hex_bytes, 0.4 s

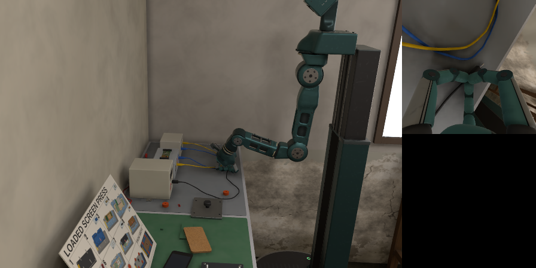R 159 785 1753, 17 83 53, 95 -28 13, 1, tips 0 -9 137, 6 3 134, -10 5 137. Base. Camera 791, 1 33 95, 100 -3 0

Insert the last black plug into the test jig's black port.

85382B72E800800800FFF8008107F27FE8027F881A7EF7EC800800800
